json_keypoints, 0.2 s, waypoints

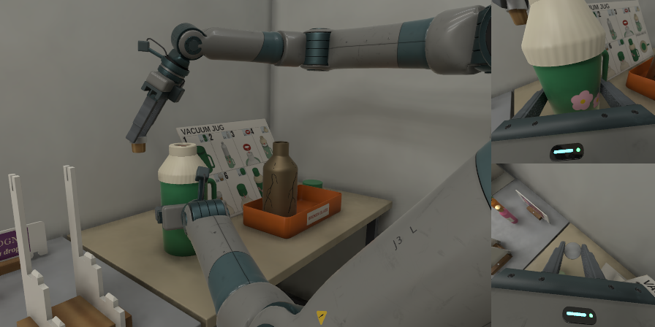R 829 -262 267, 53 10 -84, 18 -98 0, 39. L 705 -258 91, 59 -77 -24, -80 -61 0, 109. Camera 295 502 387, 31 -93 -21, -95 -31 0
{"right": {"points": [765.4, -274.1, 368.5, 823.4, -233.2, 267.3, 834.3, -291.7, 267.3]}, "left": {"points": [634.1, -165.6, 119.3, 653.3, -297.4, 90.5, 756.0, -219.3, 90.7]}}

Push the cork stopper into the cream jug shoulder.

{"right": {"points": [711.7, -257.5, 416.8, 773.1, -227.8, 315.0, 777.0, -277.5, 315.0]}, "left": {"points": [634.2, -165.8, 119.1, 657.4, -294.5, 90.1, 752.1, -222.4, 90.2]}}
